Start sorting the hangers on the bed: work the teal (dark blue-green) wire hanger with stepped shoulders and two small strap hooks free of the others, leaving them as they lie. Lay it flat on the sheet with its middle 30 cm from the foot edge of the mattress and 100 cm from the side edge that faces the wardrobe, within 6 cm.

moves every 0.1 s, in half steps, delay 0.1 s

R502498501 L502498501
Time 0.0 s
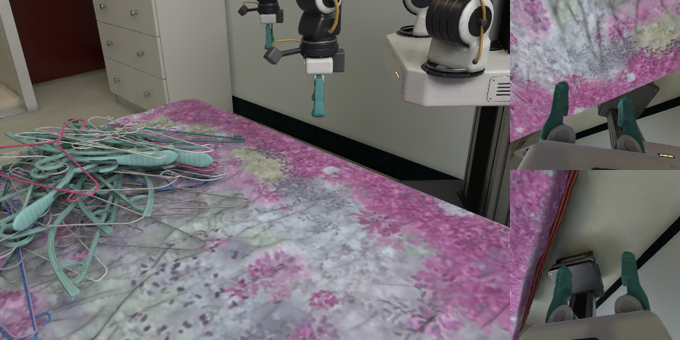C527 R508588637500600500511500599072e572497613 L527579468500600500510500599072e585484499

R503504499 L502504501
R501518498e497520501 L501518498e498518499
R500536500e498536499 L501534498e498536499
R500546500e497546501 L502546501e498546499
R502546501e499546502 L502548501e497544498
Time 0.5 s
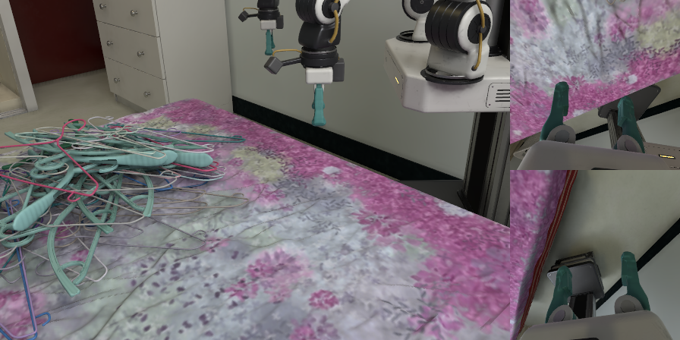C527 R508593637500600500511500599072e572501613 L527585468500600500510500599072e585488499

R503546499e499544502 L503546499e497544498
R503538499e500542500 L502536501e502542501
R502522501e504534498 L502522501e505536503
hold
hold
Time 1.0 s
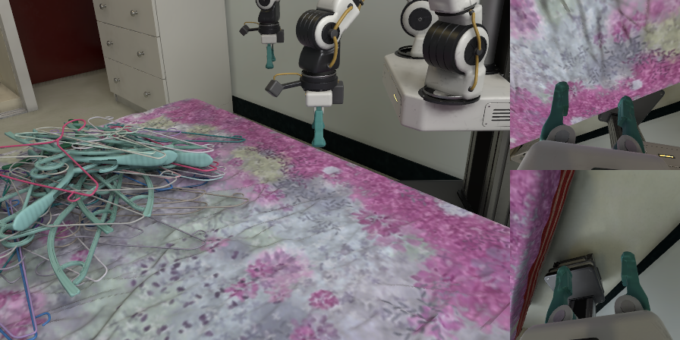C527 R508603637500600500511500599072e572512613 L527595468500600500510500599072e585500499

R501498498
hold
hold
L493500510501500503500
L481500524499500504494
L464500546500500507500
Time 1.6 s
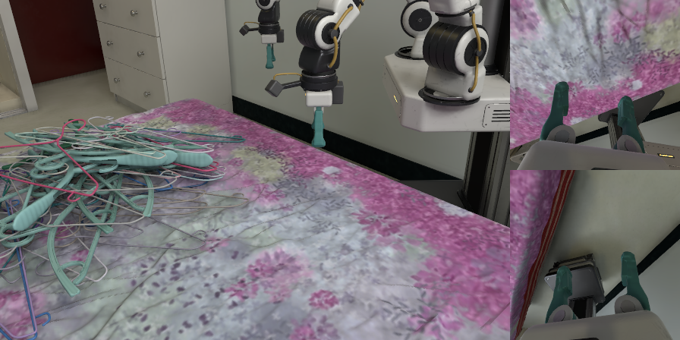C527 R508603637500600500511500599072e572512613 L526595469499600500510500599072e585499500

L448502566500500510489
L437502581501500513500
L431502586501498516484
L430502588503498517500
L428504591503500517494
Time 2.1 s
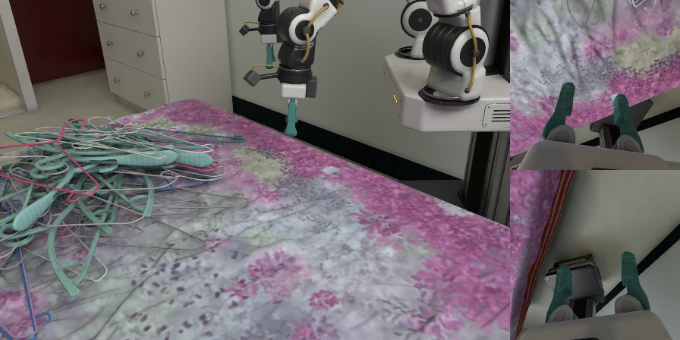C527 R508603637500600500511500599072e572512613 L511595488489599500509501600056e580501503

L431504591501500516500
L431502591501500516495
L429502590501500516500
L429502590501500516495
L429502590501500516500
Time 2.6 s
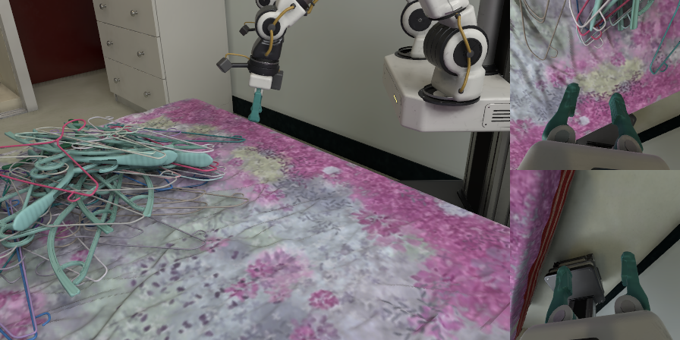C527 R508603637500600500511500599072e572512613 L494597509478598501509501600045e572504507

L429502590503500517494
L430502588503498517500
L429504590501498516496
L430510585501500516500
L430520578501500516497
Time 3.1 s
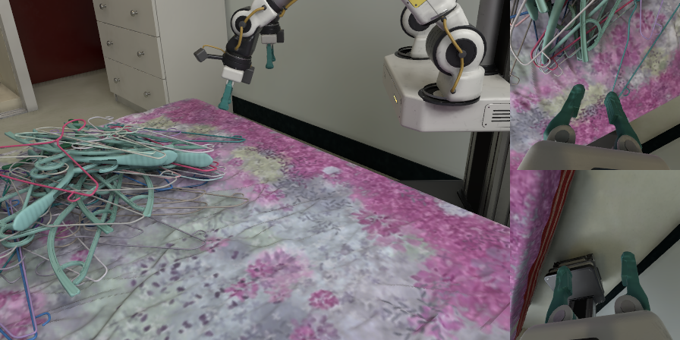C527 R508603637500600500511500599072e572512613 L476598533466594502508500600030e561512516

L433538566501500513500
L437556554502500511500
L446568536502500508500
L458570519
L472558510
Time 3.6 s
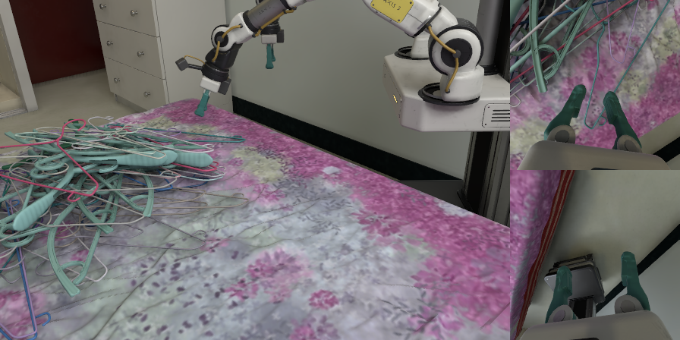C527 R508603637500600500511500599072e573512613 L458611549457590503508500600027e547532527

L484538501501500503500
L494518498
hold
hold
hold
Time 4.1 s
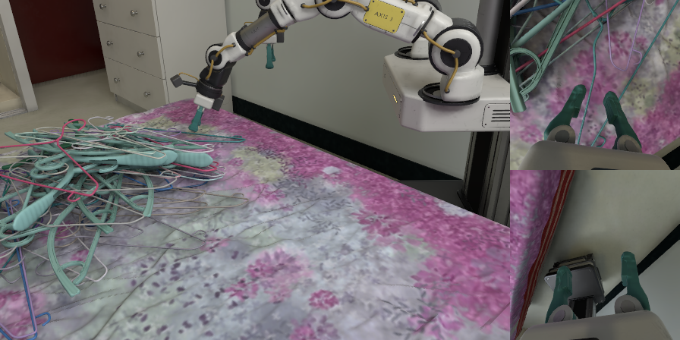C527 R508603637500600500511500599072e573512613 L454619550456590503508500600027e545537527

hold
hold
L502496497
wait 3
L498506499
L494516498
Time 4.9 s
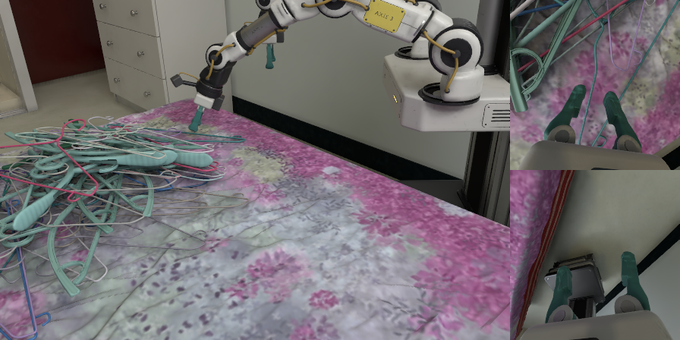C527 R508603637500600500511500599072e572512613 L455618550456590503508500600027e545536527

L488528497
L483538496499500497500
L482540498
L484534499
L488526499
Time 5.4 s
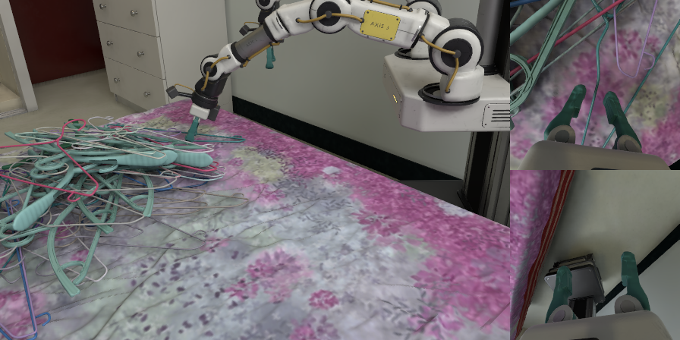C527 R508603637500600500511500599072e572512613 L451626549458591503508500600027e541546527

L493516500
L497508501
hold
hold
L501498498500500500473
hold
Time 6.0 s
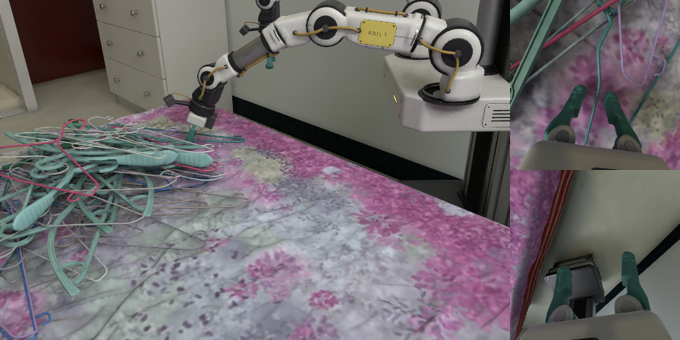C527 R508603637500600500511500599072e572512613 L449631549458591503508500600027e540552527

hold
hold
hold
hold
hold
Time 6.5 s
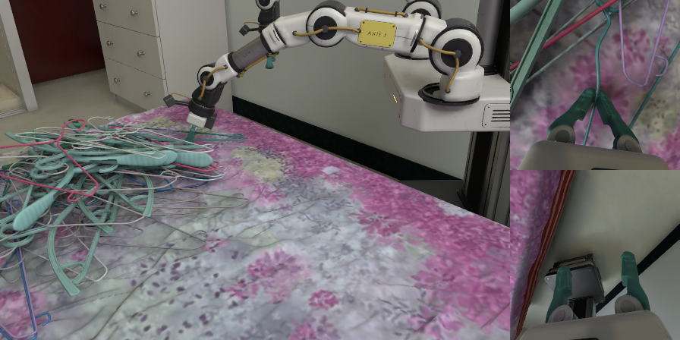C527 R508603637500600500511500599072e572512613 L449631549458591503508500600000e540552527

hold
L504496505
L507494515
L510494524
L513494531
L515496535
L517498536
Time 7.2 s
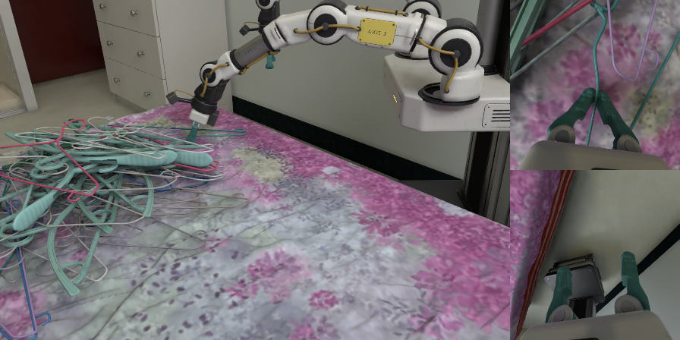C527 R508603637500600500511500599072e573512613 L450630554458591503508500600000e541551530

L517498536
L517498538
L517498538
L516498537
L517498536
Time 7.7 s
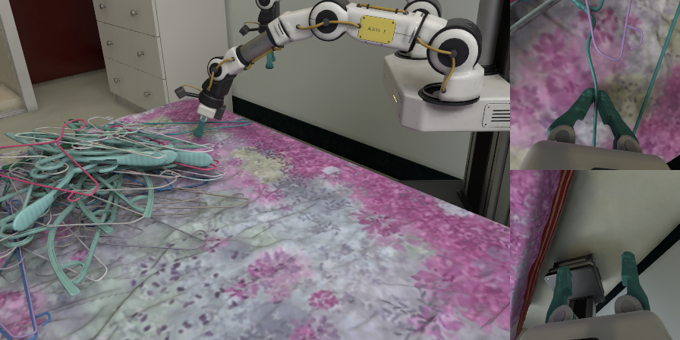C527 R508603637500600500511500599072e572512613 L455630564458591503507500600000e543550535

L518498537
L520498538
L523498537501500498500
L530496538501500496500
L537496535501500496500
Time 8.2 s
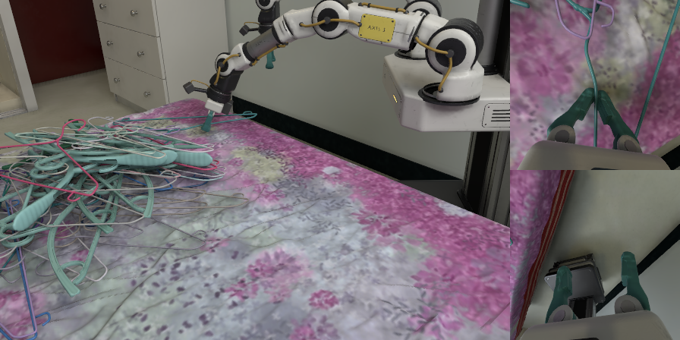C527 R508603637500600500511500599072e572512613 L460630575459591503507500600000e546550542

L543496532500502493500
L547496527500502490500
L555496523499500487500
L560496519499498487500
L567494505500496486500
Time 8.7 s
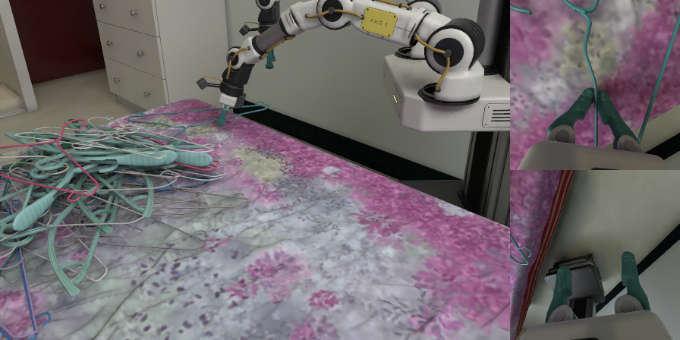C527 R508603637500600500511500599072e572512613 L472630583466594503508500600000e550544545

L571494488500494486500
L570492465500492486500
L567490444500488486500
L562490431502486487500
L559492429503484488500
